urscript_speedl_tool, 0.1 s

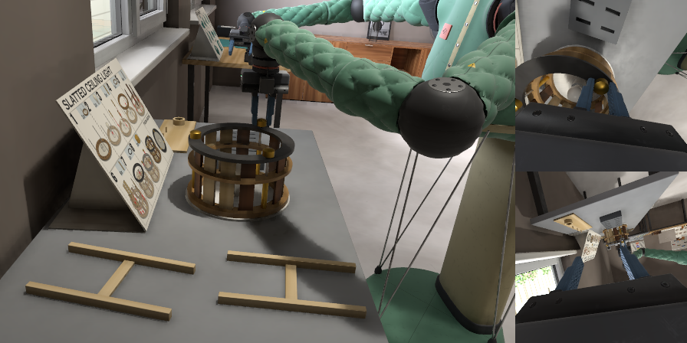R -43 286 1740, -8 42 -90, 100 -1 -9, 66. L 36 334 1066, 1 100 0, 99 -1 12, 25. Camera 1259, 3 41 91, 100 -8 0

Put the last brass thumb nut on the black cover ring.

speedl(in_tool([0.000, 0.000, 0.001, 0.00, 0.00, 0.00]), a=5) # right
rq_move(101) # right
speedl(in_tool([-0.001, 0.000, 0.003, 0.00, -0.01, 1.82]), a=5) # left
rq_move(255) # left
